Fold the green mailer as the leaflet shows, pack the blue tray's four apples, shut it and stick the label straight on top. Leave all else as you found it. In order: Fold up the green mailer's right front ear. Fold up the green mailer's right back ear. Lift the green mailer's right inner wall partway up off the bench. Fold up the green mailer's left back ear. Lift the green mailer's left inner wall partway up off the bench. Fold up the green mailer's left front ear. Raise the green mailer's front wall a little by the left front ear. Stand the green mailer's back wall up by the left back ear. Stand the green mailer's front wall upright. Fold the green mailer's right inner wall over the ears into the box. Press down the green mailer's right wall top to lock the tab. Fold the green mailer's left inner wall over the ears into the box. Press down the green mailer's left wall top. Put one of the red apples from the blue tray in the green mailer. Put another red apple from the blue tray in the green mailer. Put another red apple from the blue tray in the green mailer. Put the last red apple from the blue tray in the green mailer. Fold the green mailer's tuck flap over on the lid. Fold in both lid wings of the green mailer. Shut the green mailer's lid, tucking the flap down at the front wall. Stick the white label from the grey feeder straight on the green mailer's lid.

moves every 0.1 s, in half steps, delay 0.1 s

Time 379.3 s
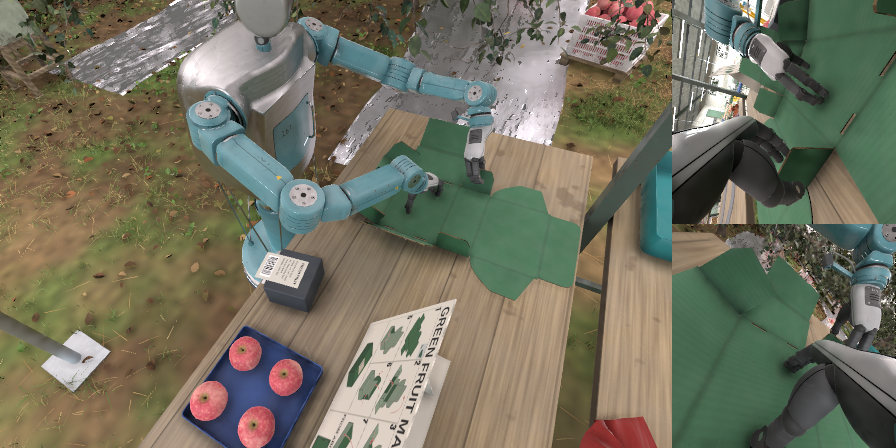C551 R550696432502600501578498563096t516492622i521604625m504607625e471637378 L594685444537591480546500589040t515481624i521426625m504426625e539646521

L507512497
hold
Lt500498500i500502500m500502500
Lt500496500i500504500m500505500
Rt500501500 Li500504500
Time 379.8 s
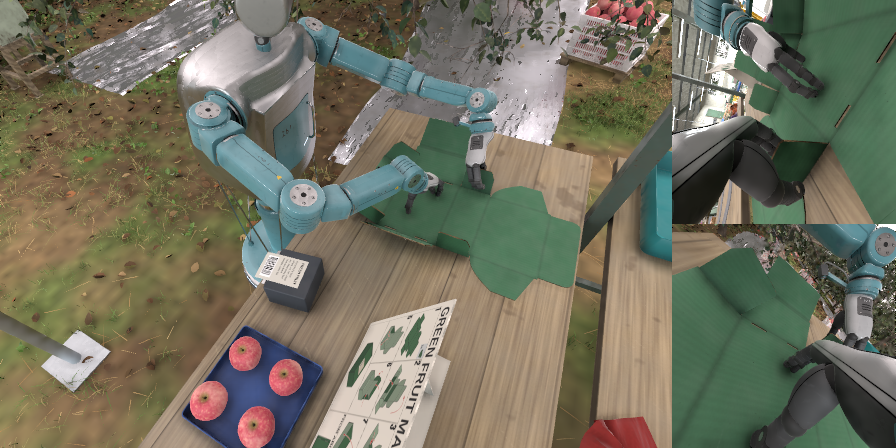C551 R550696432502600501578498563096t516492622i521604625m504607625e471637378 L595687444538591480546500589038t515480624i521427625m504426625e538646520

Lt500496500i500504500m500505500
Lt500497500i500504500m500504500
Lt500497500i500504500m500504500
Rm500498502 Lt500497500i500504500m500505500
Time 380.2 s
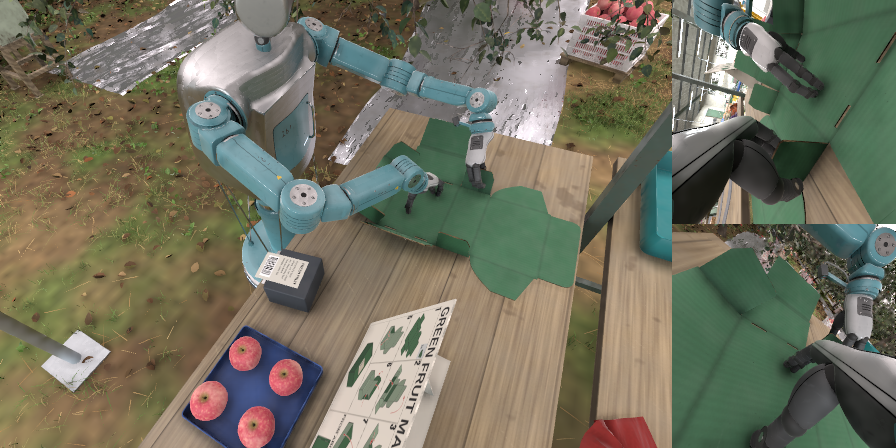C551 R550696432502600501578498563096t516492622i521604625m504607625e471637378 L595687444538591480546500589029t515476624i521432625m504432625e538646520

Lt500497500i500504500m500504500
Lt500497500i500504500m500505500
Rt501500500 Lt500497500i500504500m500505500
Lt500497500i500504500m500505500
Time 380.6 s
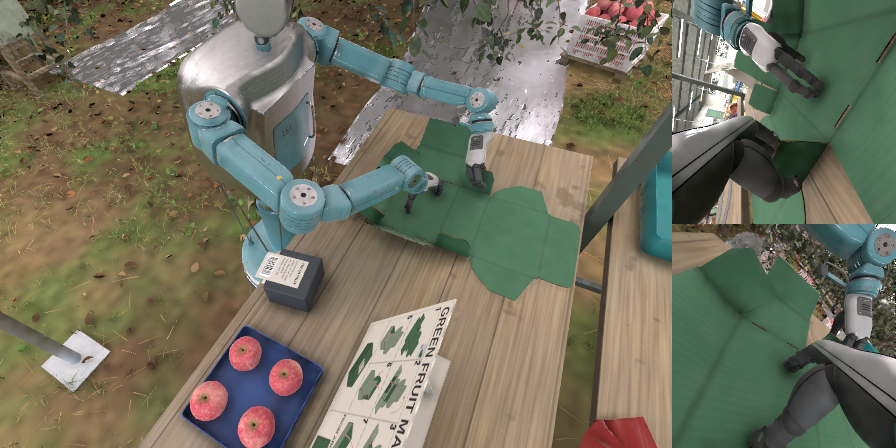C551 R550696432502600501578497563096t516492622i521604625m504607625e471637378 L595687444538591481546500589020t516472624i521437625m504438625e538646520

Lt500496500i500505500m500505500
Li500505500m500505500
Lt499496500i500505500m500505500
Lt499496500i500505500m500505500
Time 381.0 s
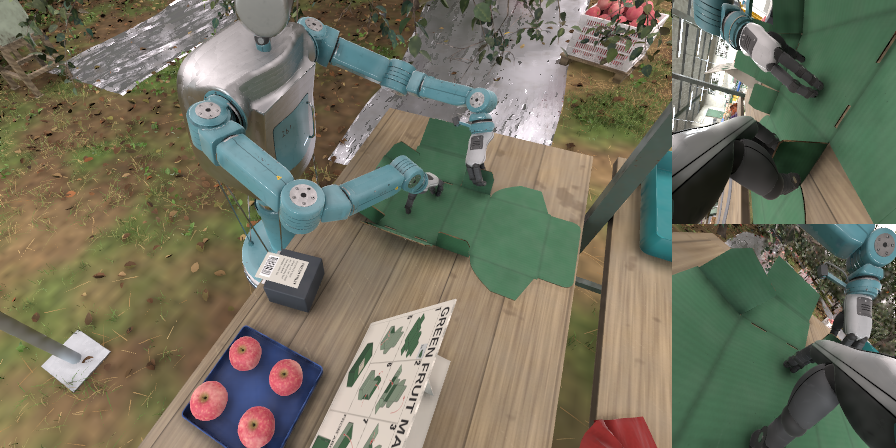C551 R550696432503600501578497563096t516492622i521604625m504606625e471637378 L595687444538591481546500589011t516469624i521442625m504443625e538646520

Lt500496500i500505500m500505500
Lt500496500i500505500
Lt500496500
Lt500499500i500501500
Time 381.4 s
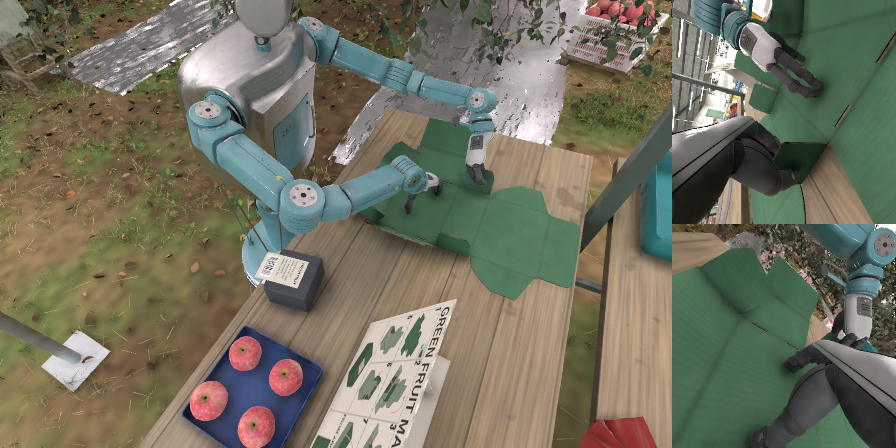C551 R550696432503600501578497563096t516491622i521604625m504606625e471637378 L595687444538591480546500589001t515465624i521448626m504449626e538646520

Lt501491497i500507497m500504498
Lt502481493i499512494m500507496
Lt503475489i499516492m500509495
hold
Li500516493m501509496
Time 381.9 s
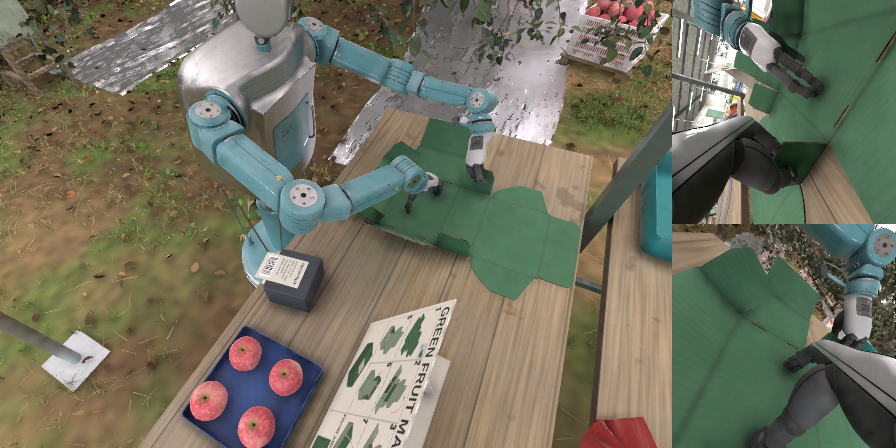C551 R550696432503600501578497563096t516491622i521604625m504606625e471637378 L594688444538591481546500589000t515462624i518450625m504450625e538646520

L502498501
Rm499498501 L492488504498500499500
L480478511499500497500m501509495e505510542
L471476514499498497500e504512554
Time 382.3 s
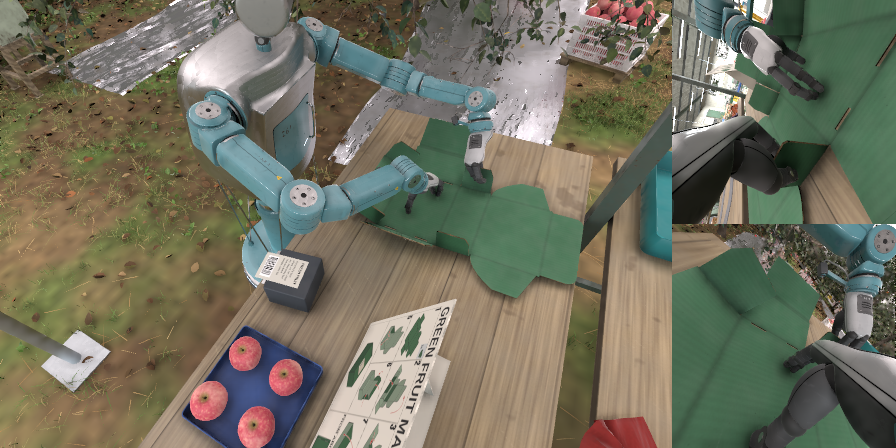C551 R550696432502600501578497563096t516491622i521604625m504606625e471637378 L593685445539590480546500589000t515463624i518450625m504450625e539647524

L464478517499500497500e501514552
L460480519497500498500e495516550
L458486520
L456494521498500499500
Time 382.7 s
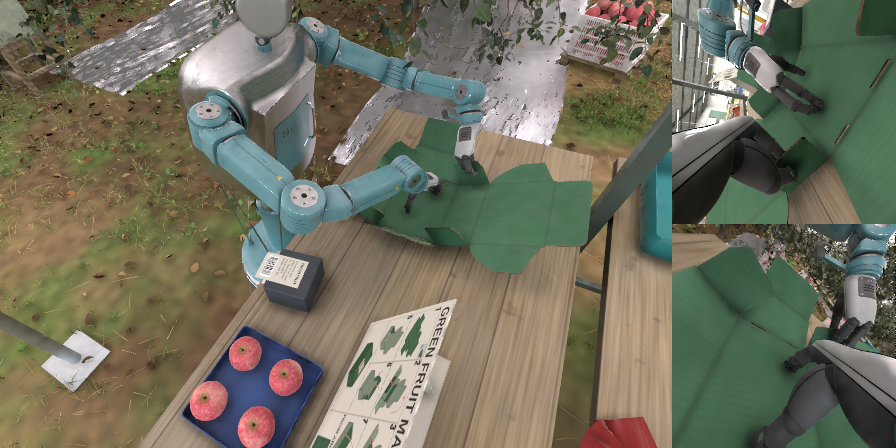C551 R550696432502600501577498563096t516491622i521604625m505606625e471637378 L585681448541588479546500589000t515463624i518451625m505451625e538650534

L456500521499500497500
Rm497498502 L456508521
L458514520500500500500
L460522519498500499500
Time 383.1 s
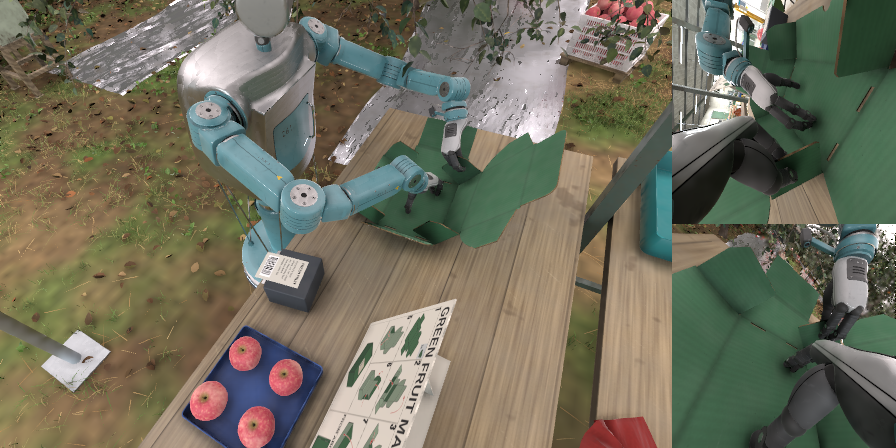C551 R550696432502600501577498563096t516491622i521604625m505606625e471637378 L578681451544587478546500589000t514463624i518451625m505451625e537653541

L464526517
L477522513
hold
Rm497498501
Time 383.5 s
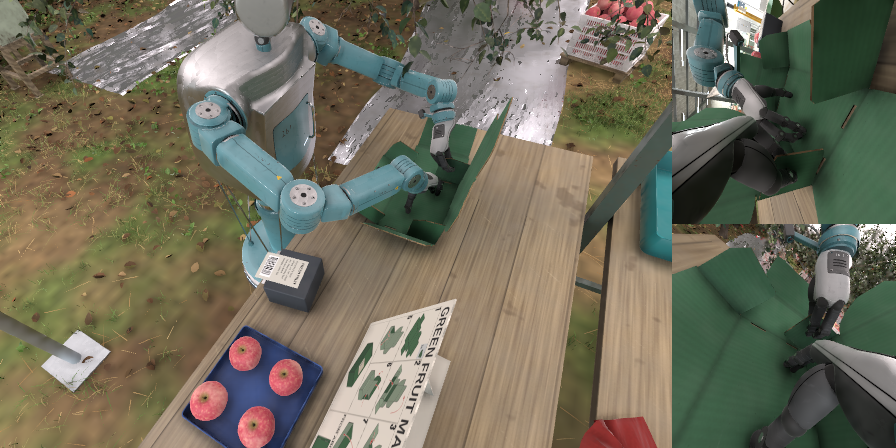C551 R550696432502600501577497563096t516491622i521604625m505606625e471637378 L572684454545586477546500589000t513463624i518451625m505451625e534656547

hold
hold
hold
Rm497498502
hold
Rm496498502
hold
hold
Lt505475489
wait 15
Rt502501500
hold
Lt506474489
Rt501500501m497498501
hold
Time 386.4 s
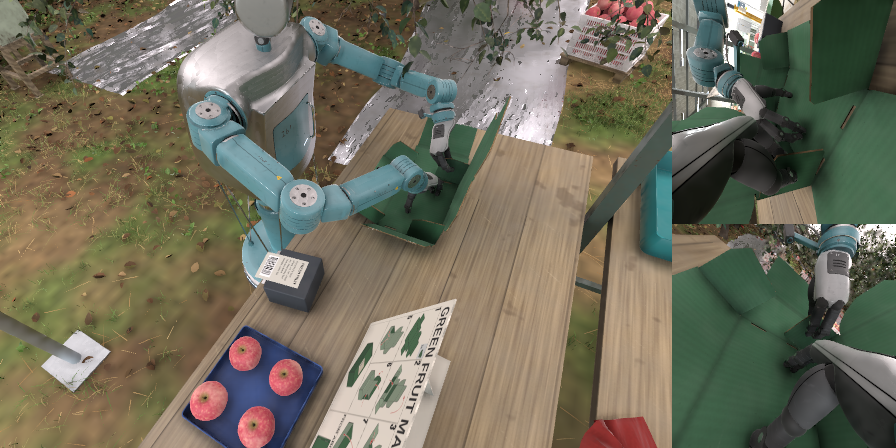C551 R550696432502600501577497564096t516492622i521604625m504606625e471637378 L572684454545586477546500589000t514463624i518451625m505451625e534656547

hold
Rm497499501
hold
hold
hold
Rt501500500
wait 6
R494478491 L496512502
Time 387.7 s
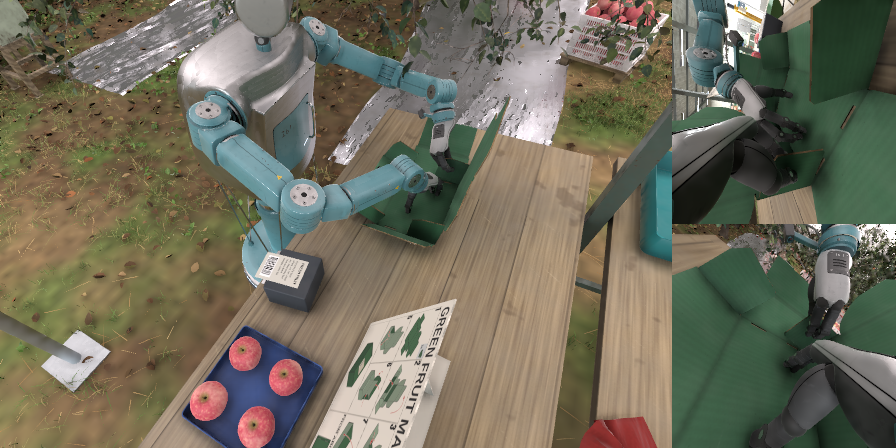C551 R550696432502600501577498564096t516492623i521604625m504606625e471637378 L572684454545586477546500589000t514463624i518451625m505451625e534656547

R491432489 L493516503
R483396500498498503500t499497501m500499501e496440478 L492518504502500501500t507475489i501514493m500507496
R462400513502492501500t498496500m502501499e486444474 L493518507
R436434529503486499500m503501499 Lt506476489i501513494
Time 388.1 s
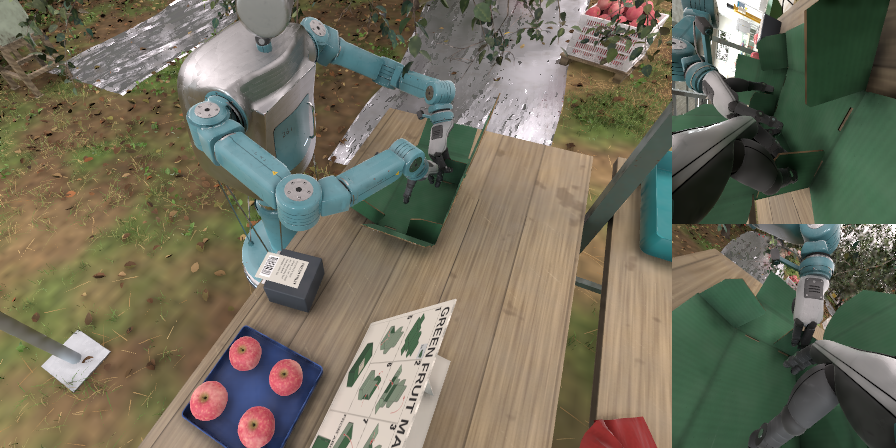C551 R545679432500600500576500565096t516489623i521604625m502606626e469628374 L571685455545586476546500589000t515463624i521451625m505451624e533657549

R415470546504480498500 L497512501t505476490i499509496
R402494554505478496500 Li497506498
R400502558508476496500 Li495502499m499507497
R400504558508476496500e473508479 Lt505476490i496508497
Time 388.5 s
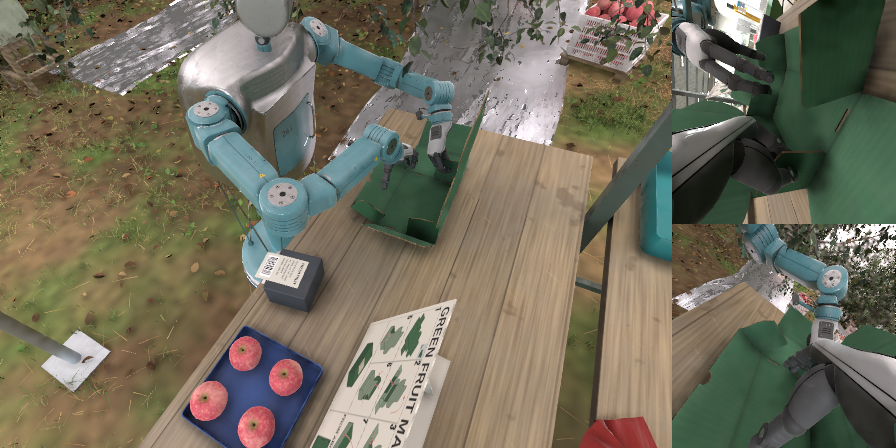C551 R526675443503600503565495576096t515488623i521604625m504606625e462628368 L571686455545586477546500589000t515462624i523449626m505450625e533657549

R400508558507476497500e479508485 Lt506478490i497512494
R405514558505476496500e486516493 Li498513494m501507497
R414528558505478496500e493528500 Li499514494
R451560547504484498500
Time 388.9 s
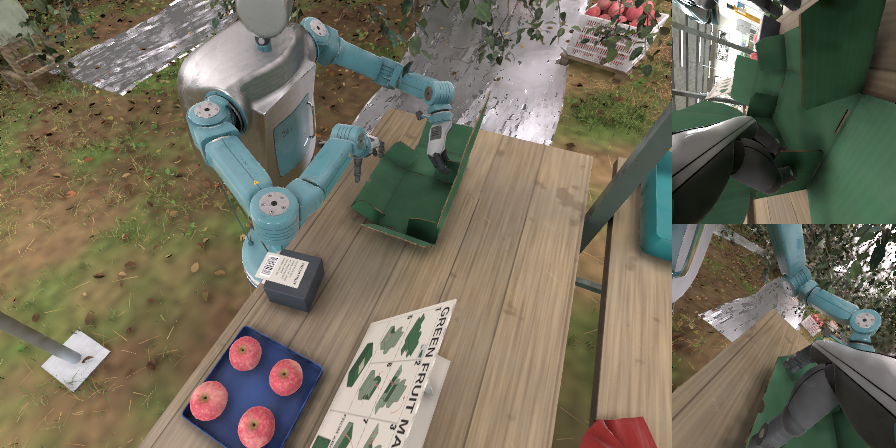C551 R506678455506600508551490585096t515488623i521604625m504606625e459631366 L571686455545586476546500589000t515462623i522449625m504449625e533657549

R489584534 Lt506478491i498512495
R506564516502496501500
R504526505
hold
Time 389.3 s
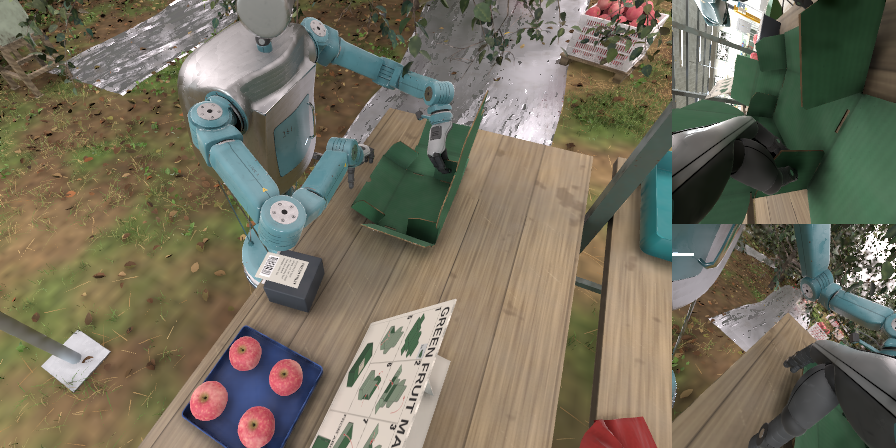C551 R505689460506599509548489587096t515488623i521604625m504606625e460639369 L571686455545586477546500589000t515462624i523449626m504449625e533657549

hold
Lm500508496
hold
R502500501
R503500499
R503500499 Lm501507497
hold
